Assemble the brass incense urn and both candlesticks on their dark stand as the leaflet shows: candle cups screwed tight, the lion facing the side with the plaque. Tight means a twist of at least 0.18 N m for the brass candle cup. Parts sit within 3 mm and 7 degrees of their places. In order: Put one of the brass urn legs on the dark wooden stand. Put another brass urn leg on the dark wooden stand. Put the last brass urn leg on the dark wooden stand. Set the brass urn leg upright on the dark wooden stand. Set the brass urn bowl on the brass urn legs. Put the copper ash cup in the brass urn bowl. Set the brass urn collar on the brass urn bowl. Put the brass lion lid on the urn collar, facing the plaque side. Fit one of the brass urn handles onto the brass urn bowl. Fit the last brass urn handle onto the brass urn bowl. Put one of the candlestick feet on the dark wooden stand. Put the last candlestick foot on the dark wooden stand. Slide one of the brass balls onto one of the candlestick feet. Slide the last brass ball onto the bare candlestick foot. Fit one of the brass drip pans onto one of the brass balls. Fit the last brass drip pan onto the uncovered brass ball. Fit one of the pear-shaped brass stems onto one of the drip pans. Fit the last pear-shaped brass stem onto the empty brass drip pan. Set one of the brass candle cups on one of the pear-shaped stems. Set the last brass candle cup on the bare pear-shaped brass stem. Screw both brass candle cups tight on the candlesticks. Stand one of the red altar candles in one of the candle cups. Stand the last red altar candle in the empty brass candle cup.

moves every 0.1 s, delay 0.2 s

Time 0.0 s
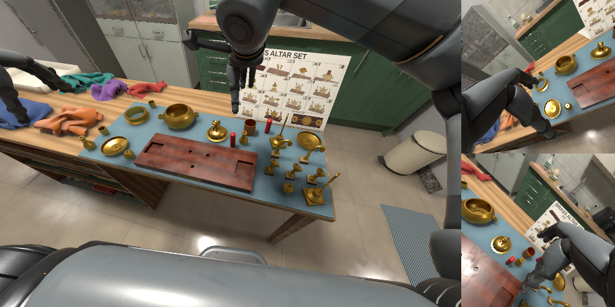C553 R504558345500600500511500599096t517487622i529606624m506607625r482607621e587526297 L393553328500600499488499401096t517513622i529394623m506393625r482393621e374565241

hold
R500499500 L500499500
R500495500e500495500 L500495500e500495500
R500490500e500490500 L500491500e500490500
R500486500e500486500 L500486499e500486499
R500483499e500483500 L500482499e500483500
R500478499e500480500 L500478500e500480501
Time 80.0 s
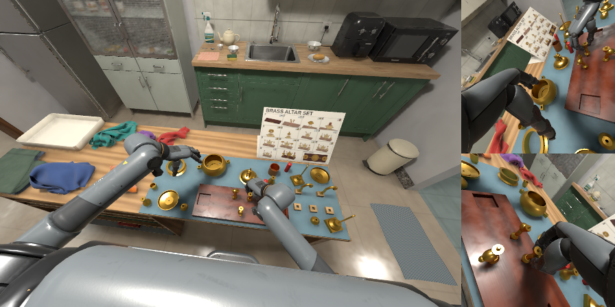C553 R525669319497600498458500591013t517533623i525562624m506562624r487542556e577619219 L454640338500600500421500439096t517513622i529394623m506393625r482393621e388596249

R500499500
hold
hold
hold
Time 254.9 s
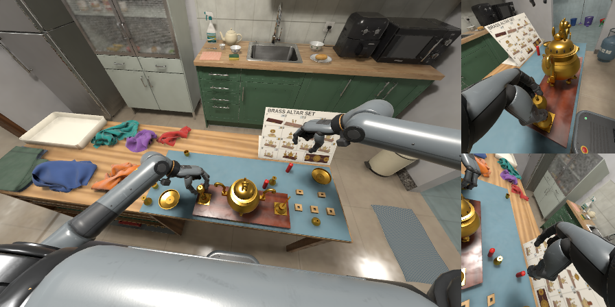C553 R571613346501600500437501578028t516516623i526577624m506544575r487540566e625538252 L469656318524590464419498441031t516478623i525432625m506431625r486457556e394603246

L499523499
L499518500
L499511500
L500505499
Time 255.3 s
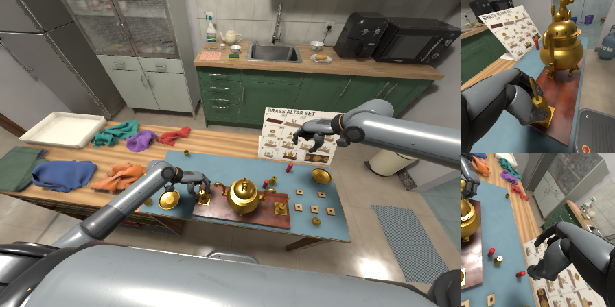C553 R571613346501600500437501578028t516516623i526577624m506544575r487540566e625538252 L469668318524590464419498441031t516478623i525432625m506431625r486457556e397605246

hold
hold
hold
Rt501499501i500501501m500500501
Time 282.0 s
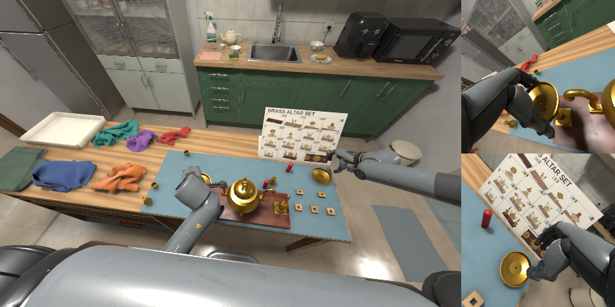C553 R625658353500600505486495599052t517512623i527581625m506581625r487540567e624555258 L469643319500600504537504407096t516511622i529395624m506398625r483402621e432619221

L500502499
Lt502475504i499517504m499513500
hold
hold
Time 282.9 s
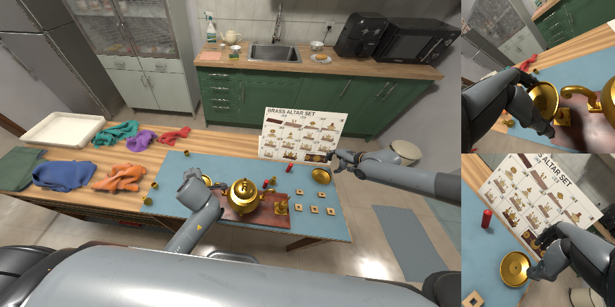C553 R624658353500600505486495599052t517512623i527581625m506581625r487540567e624555258 L469645319500600505537505407096t516511622i529395624m506399625r483402621e431618220

L499527501
L499521500e496499500
L500515498e496499501
L500509498
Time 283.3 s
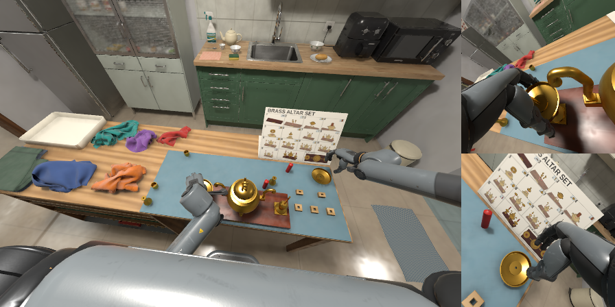C553 R625658353500600504486496599052t517512623i527581625m506581625r487540567e624555257 L469658318500600504537503407096t517510623i529394623m506398625r483402621e430618218

L499505499
L499502499t501473504i499518504m500512500
hold
hold
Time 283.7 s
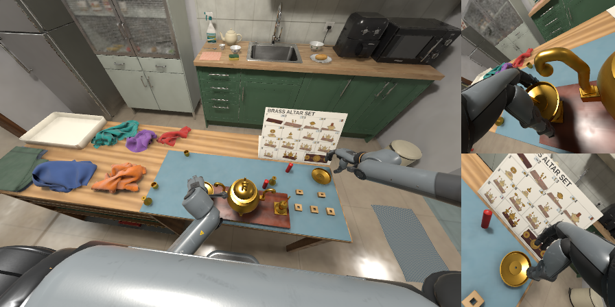C553 R625658353500600504486495599052t517512623i527581625m506581625r487540567e624555258 L469662318500600504537504407096t517510623i529394623m506398625r483402621e429618218

hold
Rt500499501i500503500m500501500
Rt499487501i502516498m500509499r500500506
Rt500473497i503528494m500524496r500510528
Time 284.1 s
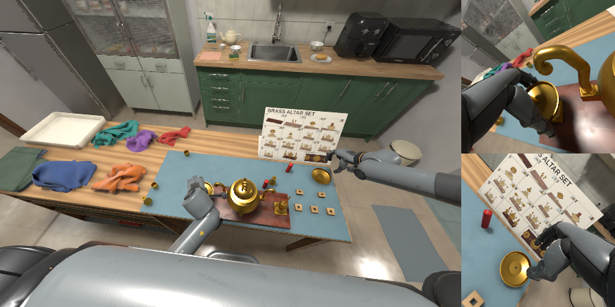C553 R625658353500600504486496599053t517512624i527581625m506581625r487540567e624555258 L469662318500600504537504407096t517510623i529395624m506398624r483402621e429617218

Rt500459486i504537487m500540488r497548547
Rt501464483i503532485m500538485r494575535
Rt501478485i502520488r494573509
Ri501510493m500512493r496543492
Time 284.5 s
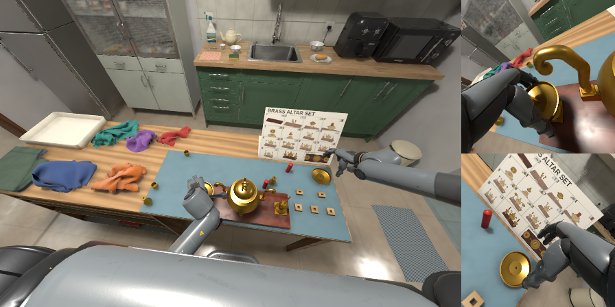C553 R625658353500600504486496599096t517473615i531620613m506619615r484582615e624555258 L469662318500600504537504407096t517510623i529395624m506398624r483402621e429617218

Rm500505497
Rr499510494
R500503499500501500500t500505504i499495505m500493505r500498504 L500500499t500487503i499508503m500506501
R499510499500504500500t500509508i499489509m500487510r501491508 Lt500501500i500501500m500501500
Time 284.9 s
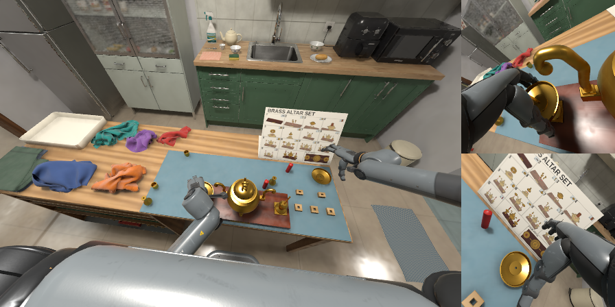C553 R624658353500600504486495599096t517464607i532629607m506631608r480625607e624555258 L469662318500600504537504407096t517510623i529395624m506398624r483402621e429617218

R498520500500508500500t500512509i499488510m500488510r501489509 Li500500499m500499500r500499500
R499530500501512500500t500512507i499487509m500488508r501490507 Lt500501500i500497499m500499500r500498500
R500534500501513499500t499501501i500499500m500501499r500497502 L500500499i500498499m500498500r500497500
R501533499501512499500t499504503i500498500m500500499r500497502 Lt500501500i501495498m500497500r500496500
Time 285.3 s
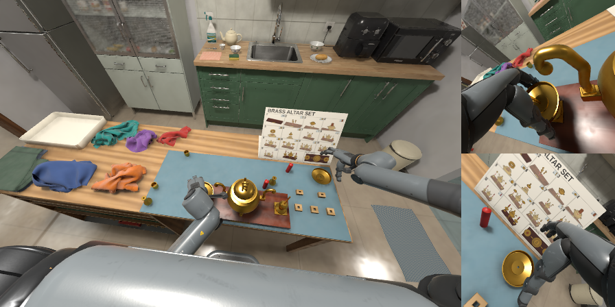C553 R624664353500600504494496600096t517474615i530619616m506619618r481618614e623568253 L469662318500600504537504407096t516513622i529393623m506396624r483402621e429618218

R501526499501509499500t500497499i500497502m500497502r500498501 L500497500t500508496i501493495m500492497r499489498
R500517499501505500500t500500499i500497502m500496503 L500492500i501495496
R500509500501502500500i500497503m500496503 L500484500t501503498i500498498m500496498r499493498
Rt500502500i500498501 L500476500i500501501
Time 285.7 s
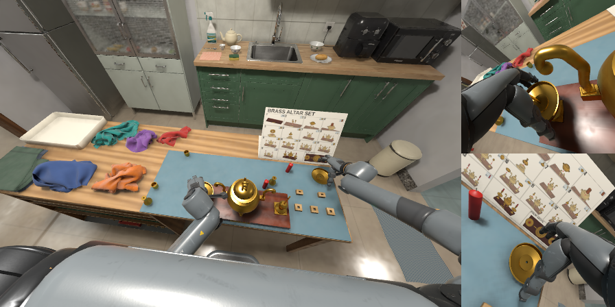C553 R624677353501600505510495599096t517477617i530614619m506615620r481614617e618583251 L469661318500600504537504407096t516517620i530387620m506390623r482393620e429618218

Rt500504502 L500469500i500503502
Rt500506502i500496501m500498500 L500464500i500504502
Rt500501500i500501500m500499500 L500462500e505504509
Rt500501501i500501500m500501500 L499460501500500499500e505505512
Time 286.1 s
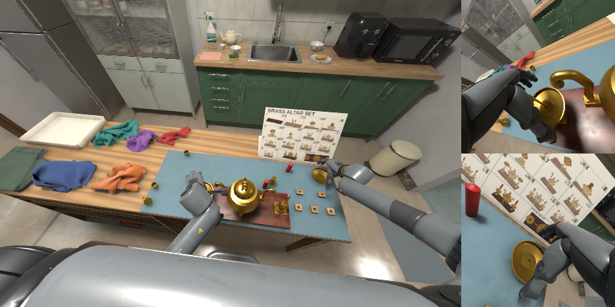C553 R624678353501600505511495599096t517479618i530611620m506613621r481613617e617584250 L469650318500600504537504407096t517518619i530388620m506388622r482389619e431618219

Rm500501500 L492463506500500498500e505505514
L482469514500500497500e504504516
L471481521500500496500e499503514
L460496527501500496500e492501510
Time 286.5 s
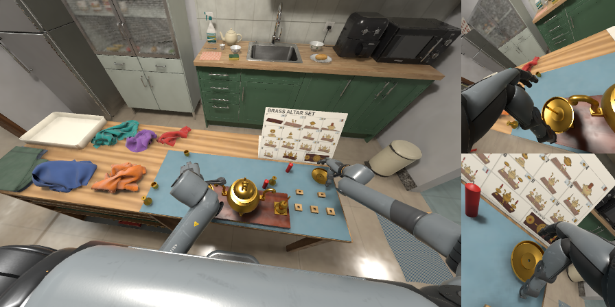C553 R624678353501600505511494599096t517481619i530612620m506613621r481613617e617584250 L467633320503600504537503407096t517517619i530390621m506388622r482389619e433620224

L452509527502500496500e486498503
L447517523502499496500e484495497
L445522515501499496500
L444523507502500496500
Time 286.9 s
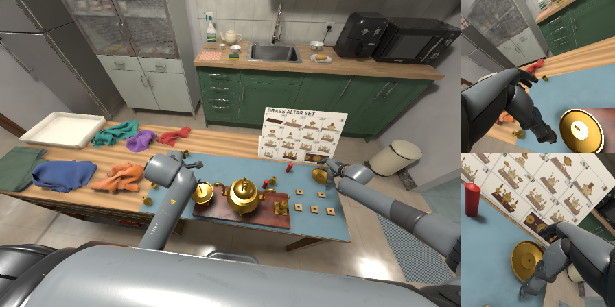C553 R624678353501600505511495599096t517481619i530612620m506613621r481613617e617584250 L446634332510599505537501407096t517517619i530390621m506388622r482389619e428620226

L443524497502499496500
L443524489502499496500
L445523482502499496500
L448521476502499496500
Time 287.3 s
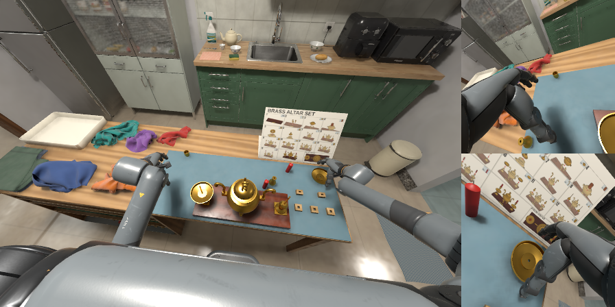C553 R624678353501600505511495599096t517481619i530612620m506613621r481613617e617584250 L425643333516599507537500407096t517517619i530390621m506388622r482389619e421615219

L454519474501500496500
R500500500 L462516475501500497500
L472511481501499498500
L483507488
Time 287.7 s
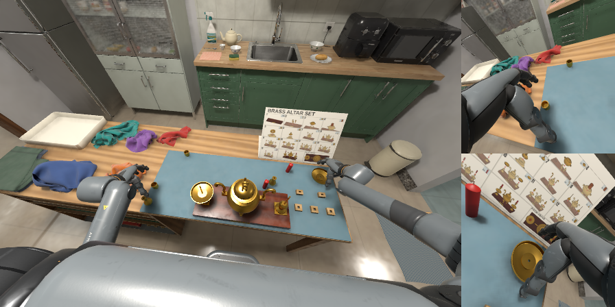C553 R624678353501600505511494599096t517481619i530612620m506613621r481613617e617584251 L403653322523597509537500407096t517517619i530390621m506388622r482389619e416608207

L492503494500500499500
hold
hold
L500500500
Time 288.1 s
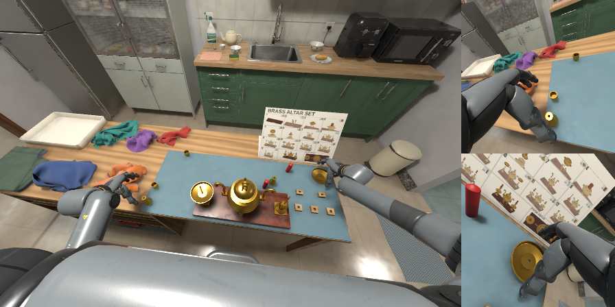C553 R624678353501600505511494599096t517481619i530612620m506613621r481613617e617584251 L398655319524597509537500407096t517517619i530390621m506388622r482389619e415606205

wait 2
R500504500
R500509501
R500514501
R500518501
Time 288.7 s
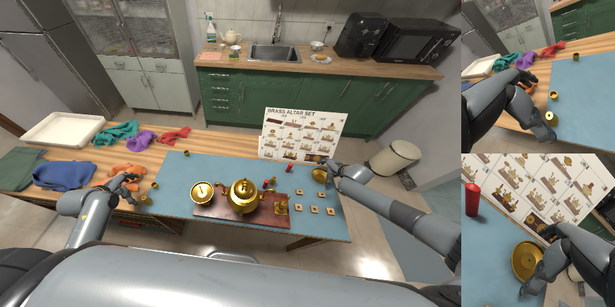C553 R624680353501600505511495599096t517481619i530612620m506613621r481613617e616585251 L398655319524597509538500407096t517517619i530390621m506388622r482389619e415606205

R500516500
R500510500t500504502i500496502m500497502r500498501
R500505500t500506503i499494503m500495503r500496503
Rt500506503i499494503m500495503r500496503
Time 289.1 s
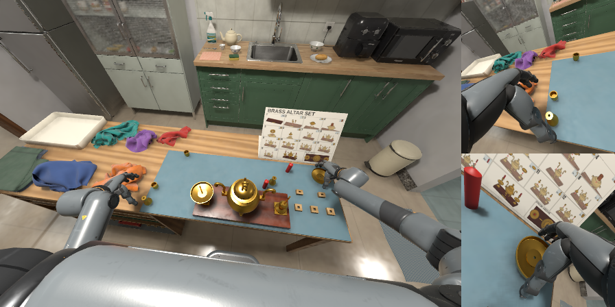C553 R624687353501600505511495599096t517482619i530611621m506612622r481613618e613589253 L398655319524597509538499407096t517517619i530390621m506388622r482389619e415606205

Rt500507502i499495502m500495501r500495502
Rt500507503m500494501r501494501
Rt500501500i500501499r501494501
Ri500502499m500494500r501494500
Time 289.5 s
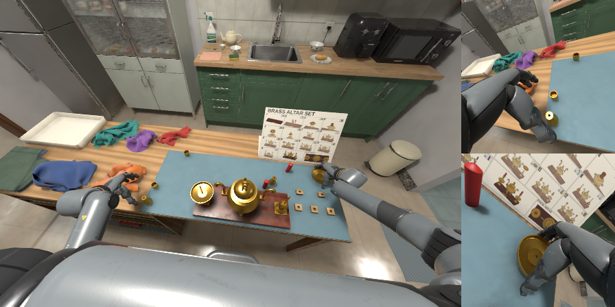C553 R624687353501600505511495599096t517486621i529605623m506605624r482606621e613590254 L398655319524597509538500407096t517517619i530390621m506388622r482389619e415606205

Ri500502499r500495500
Rt500487494m500501500r500498500
Rt500497499i500496502m500499501
Rt500508503i499489503m500494501
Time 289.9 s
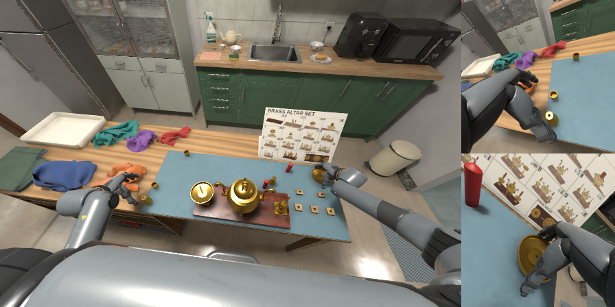C553 R624687353501600505511495599096t517482619i529608622m506602624r483600621e613590254 L398655319524597509538499407096t517517619i530390621m506388622r482389619e415606205

Rt500520507i499485504m500491501
Rt500518506
Rt500519505i499488503m500492500r500497500
Ri499488503
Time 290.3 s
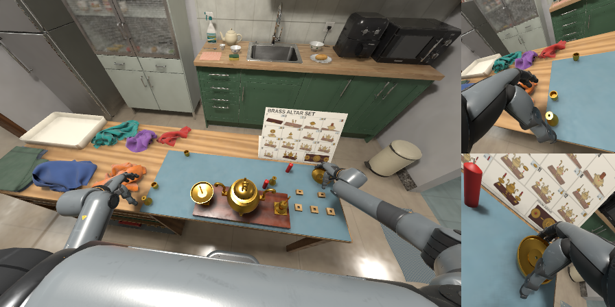C553 R624687353501600505511494599096t516483620i529602624m506599625r483601621e613590254 L398655319524597509538500407096t517517619i530390621m506388622r482389619e415606205

Rt501528505i498478502m500482499r501494500
Rt502527504r501490500
Rt502529505i498478500m500481498r501489500
R501500499500499500500
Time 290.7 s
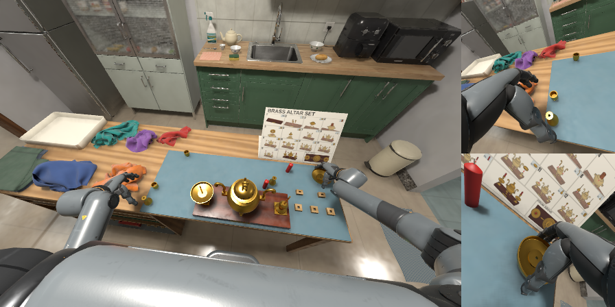C553 R624687353501600505511495599096t516486621i528599625m506598625r483596621e613590254 L398655319524597509538499407096t517517619i530390621m506388622r482389619e415606205

R501498499t501530505i499481501r500496500
R501492499
R500487500501500501500
R500486501
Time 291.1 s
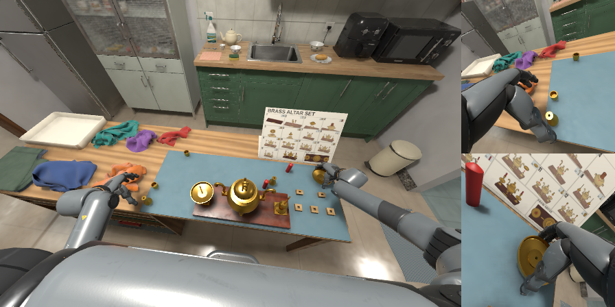C553 R624686352501600505510495599095t517485621i528596624m506596624r484590621e614588253 L398655319524597509538499407096t517517619i530390621m506388622r482389619e414606204

R500487500
hold
Rt501530505i499484501m500483499
hold
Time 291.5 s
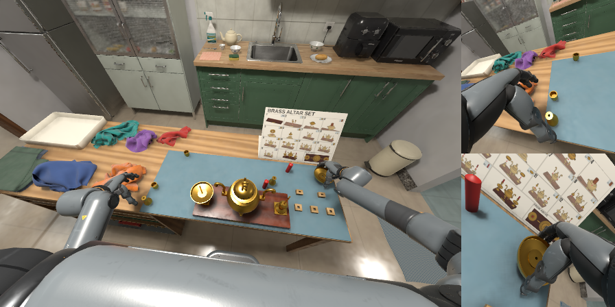C553 R624681353500600506510494599095t517485621i528596624m506596624r484590621e616585252 L398655319524597509538499407096t517517619i530390621m506388622r482389619e415606205

hold
hold
R497495494500502500500
R495491486500504500500
